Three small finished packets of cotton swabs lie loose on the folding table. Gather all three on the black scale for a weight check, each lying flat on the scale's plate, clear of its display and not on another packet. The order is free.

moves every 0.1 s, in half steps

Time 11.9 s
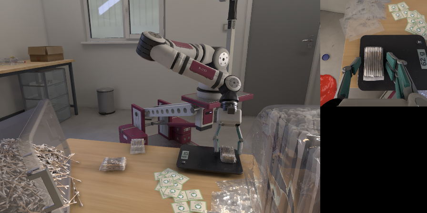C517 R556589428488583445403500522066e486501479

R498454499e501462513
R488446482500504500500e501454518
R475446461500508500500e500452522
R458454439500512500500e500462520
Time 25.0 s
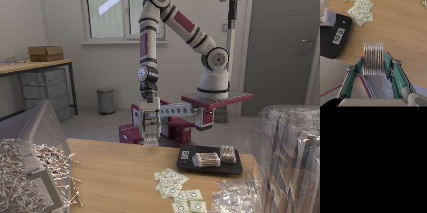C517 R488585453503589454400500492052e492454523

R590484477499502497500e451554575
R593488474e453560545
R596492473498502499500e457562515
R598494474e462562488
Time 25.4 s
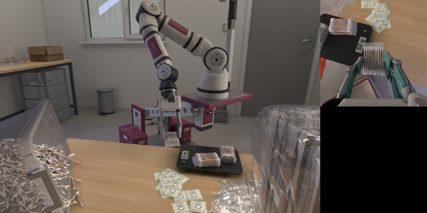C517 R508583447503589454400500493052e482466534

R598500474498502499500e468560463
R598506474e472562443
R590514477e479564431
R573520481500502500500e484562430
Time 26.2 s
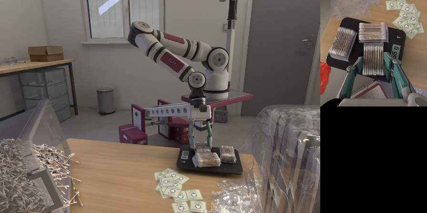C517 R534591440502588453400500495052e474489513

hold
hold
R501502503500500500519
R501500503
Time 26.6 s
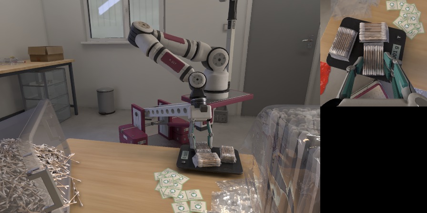C517 R534591440502588453400500495052e474489513

hold
R498490499
R500474500
R498454499
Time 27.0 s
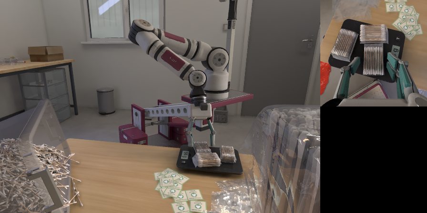C517 R534588439502588453400500495071e474487513

R497430497e526424520
R496412490e539404527
R495414485e546404524
R495426485e547416522
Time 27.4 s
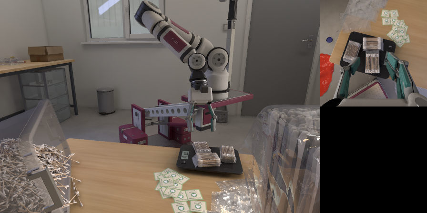C517 R533573437502588453400500495071e482468518

R496444488e536440517
R496458490e525462513
R498476495e512482507
Re504496502
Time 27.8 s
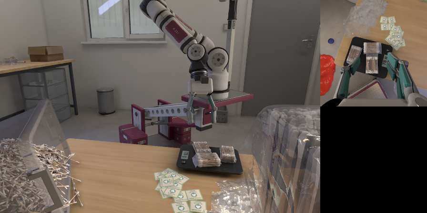C517 R533564435502588453400500495071e488458521

R500496500
hold
hold
hold
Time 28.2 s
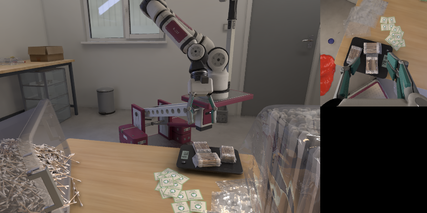C517 R533564435502588453400500495071e489458521

hold
hold
hold
hold
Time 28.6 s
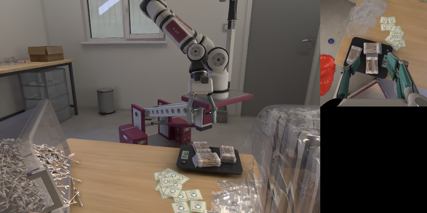C517 R533564435502588453400500495071e489458521

done
